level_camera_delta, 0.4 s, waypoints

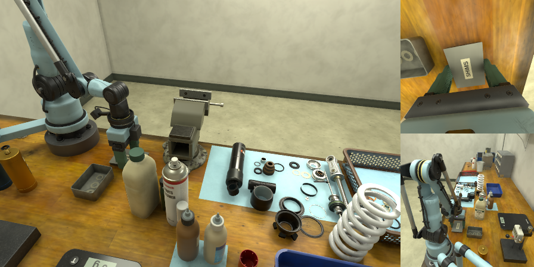R -206 491 543, 0 100 0, 20 0 98, 70. Camera 509, 1 59 81, 100 -2 0

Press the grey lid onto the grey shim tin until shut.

R495462494499528502490
